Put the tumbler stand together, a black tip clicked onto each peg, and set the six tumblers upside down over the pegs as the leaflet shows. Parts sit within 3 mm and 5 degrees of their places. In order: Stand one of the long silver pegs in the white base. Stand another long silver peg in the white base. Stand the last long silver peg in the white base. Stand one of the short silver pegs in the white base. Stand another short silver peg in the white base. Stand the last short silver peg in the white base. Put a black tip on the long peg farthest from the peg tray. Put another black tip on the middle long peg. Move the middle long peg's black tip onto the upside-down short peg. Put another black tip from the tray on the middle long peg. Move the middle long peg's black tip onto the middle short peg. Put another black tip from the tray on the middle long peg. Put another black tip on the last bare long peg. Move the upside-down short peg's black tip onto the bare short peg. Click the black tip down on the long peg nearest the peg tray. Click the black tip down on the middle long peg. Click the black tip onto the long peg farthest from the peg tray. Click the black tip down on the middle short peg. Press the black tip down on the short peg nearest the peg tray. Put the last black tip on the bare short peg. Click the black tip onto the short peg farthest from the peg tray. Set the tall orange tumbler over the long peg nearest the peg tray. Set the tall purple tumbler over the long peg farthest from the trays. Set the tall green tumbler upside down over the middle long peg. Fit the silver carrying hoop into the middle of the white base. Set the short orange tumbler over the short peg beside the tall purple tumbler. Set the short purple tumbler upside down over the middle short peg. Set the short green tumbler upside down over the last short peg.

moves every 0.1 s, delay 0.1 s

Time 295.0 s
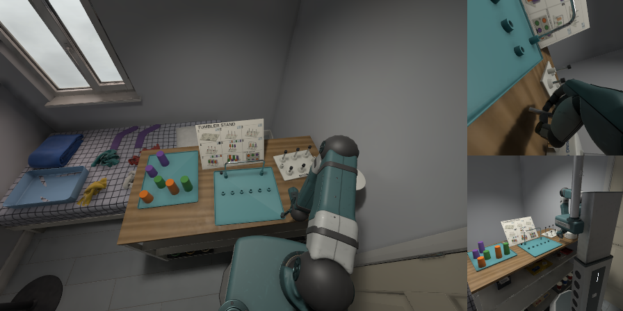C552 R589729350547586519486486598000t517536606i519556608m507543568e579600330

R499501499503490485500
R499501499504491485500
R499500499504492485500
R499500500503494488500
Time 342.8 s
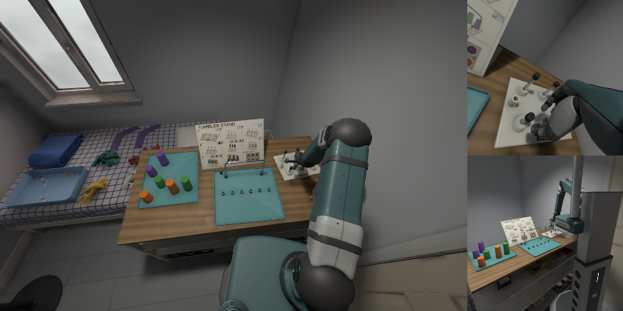C552 R591709393500600500532500595018t515523624i515567625m506544574e572578326

Ri500496499m500499500
Ri499500500
hold
Ri500502500
R499505501i500501500m500501500
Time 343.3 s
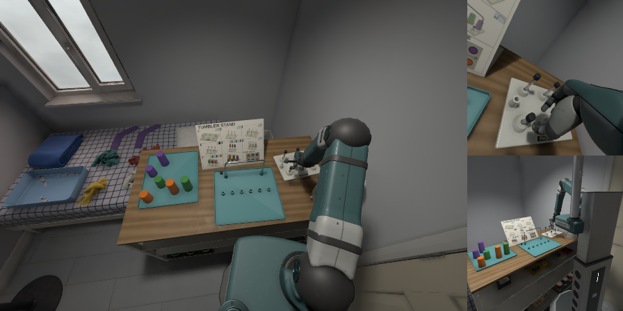C552 R590709393500600500532500595014t515526624i515567625m506543574e572578326

R498513504500499500500
R498518505
R499519503
R500515500
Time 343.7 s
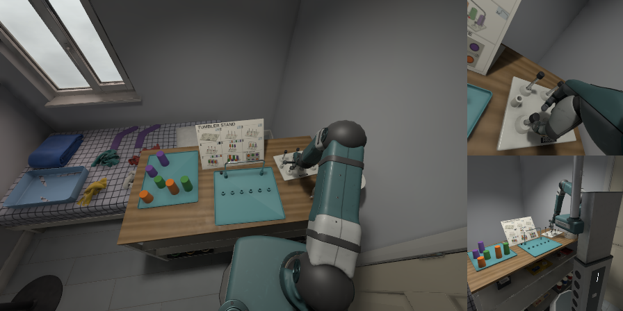C552 R590715394500600500531500595015t515526624i515568625m507544574e573584328

R500509499
R500505499
hold
hold
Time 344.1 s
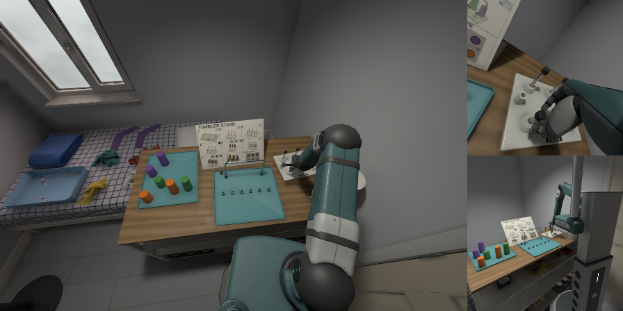C552 R590719394500600500531500595015t515526624i515568625m507544574e573587329

hold
Rt500504500i500495500
hold
Rt500504500i500495500
Rt499503500i500495500
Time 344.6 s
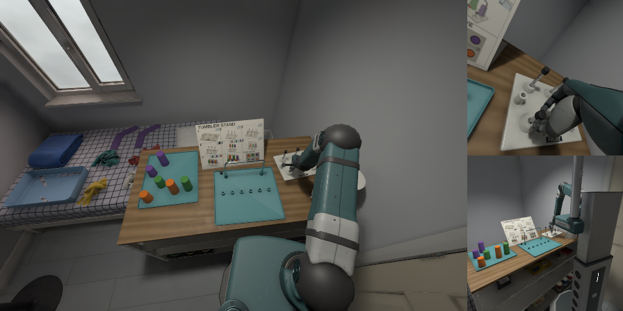C552 R590719394500600500531500595010t516529624i515564625m507544574e573587329

Rt500503500i501495500
Rt500503500i501494500
Rt500501500i500497499
Rt501505499i501494498m500500498
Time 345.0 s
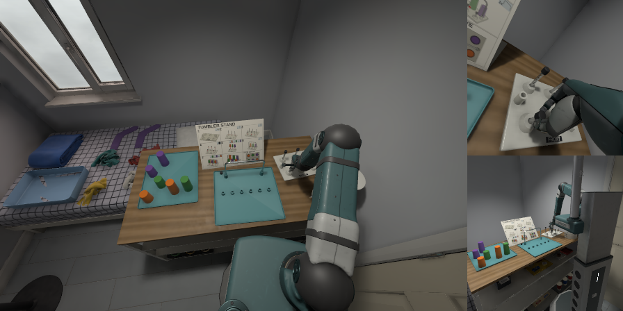C552 R590719394500600500531500595007t515530624i516560626m507544574e573587329

Rt501509497i501492496m500500497
Ri501492497m500500497
R500496500t500510497i501491497m500500497
R500489500m500500497
